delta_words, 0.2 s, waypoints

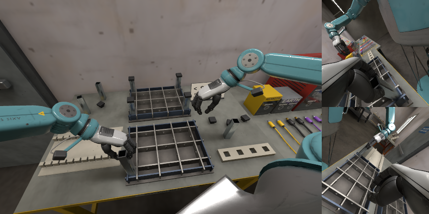R 169 382 372, 0 100 0, -100 0 -2, 11, tips 16 34 124, 21 60 125, 4 60 125. L -130 450 219, 16 98 -13, -98 14 -15, 24, tips 15 -26 124, 21 -65 125, 5 -66 125. Base. Head -31 44. Camera 607, 0 70 72, 100 0 0

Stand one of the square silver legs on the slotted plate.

R right 0 open 1t500500500i500499500m500500500 L right 13 down 4 near 11 tipaway 4 tipleft 7 close 15t502477493i499515495m500507498 B500500500 E501500
